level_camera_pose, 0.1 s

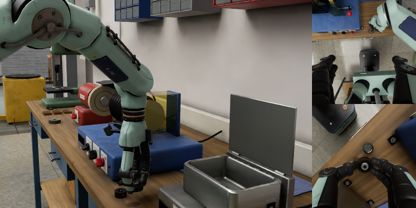R -55 379 879, 0 100 0, 30 0 95, 31, tips 0 -27 176, 15 27 177, -15 27 178. L -243 -21 907, 0 100 0, 45 0 -89, 152, tips 0 92 177, 15 -91 178, -15 -91 178. Camera 433, 0 18 98, 100 -1 0
R486595470500600500530500595031t500500500i500500500m500500500 L439495477500600500545500411152t500500500i500500500m500500500

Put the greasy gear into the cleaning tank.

R486582470502600501526498596017t500513496i500489497m500489497
